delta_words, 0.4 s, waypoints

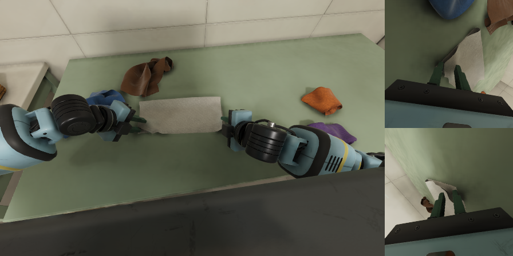R 111 449 300, -23 68 70, 2 72 -69, 19. L -182 454 295, 39 82 41, 56 -57 61, 28. Base. Head -8 58. Camera 1280, 0 85 53, 100 0 0

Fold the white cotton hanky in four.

R right 1 up 9 near 18 open 6 L left 16 up 6 near 16 tipaway 0 open 3 B500500500 E500500
